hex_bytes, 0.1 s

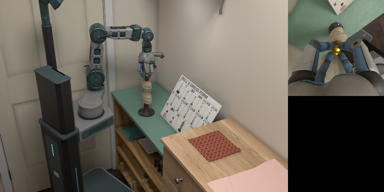R 21 1017 2014, 0 100 0, -85 0 -53, 25, tips 0 -22 158, 23 0 158, 0 22 159, -22 0 158. Base. Camera 1300, 0 50 86, 100 0 0

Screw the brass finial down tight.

7FF7FE7FC80180159ACB28007DC7FB8208007FC8008257FE7DE8007FD800800800
